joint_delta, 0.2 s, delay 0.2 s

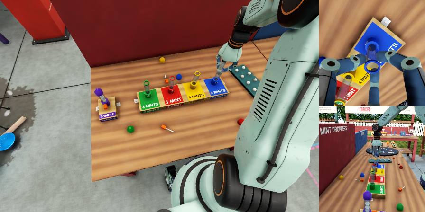R joints 27 26 100 4 48 146, 441 -228 140, 0 0 -100, -100 -9 0, 24, tips 0 -20 146, 20 5 146, -13 14 146. Torso joints 292. Base. Head -14 62. Camera 34 195 685, 45 -11 -88, -24 -97 0

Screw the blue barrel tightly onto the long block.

R495472487497540456517t500491501i506507500m489501501 B500500500 E501500
